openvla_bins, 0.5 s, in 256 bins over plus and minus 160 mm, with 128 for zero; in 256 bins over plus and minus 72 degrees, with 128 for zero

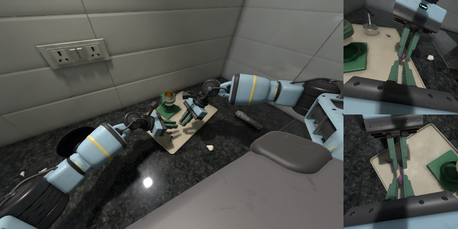R 56 38 586, -51 71 49, -41 -70 58, 14. L 13 51 580, 83 10 55, 37 63 -68, 13. Base. Head -27 45. Camera 514, 0 -71 -71

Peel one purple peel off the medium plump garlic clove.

128 128 128 128 128 128 27 127 124 127 172 139 160 30 128 128 128 128 128
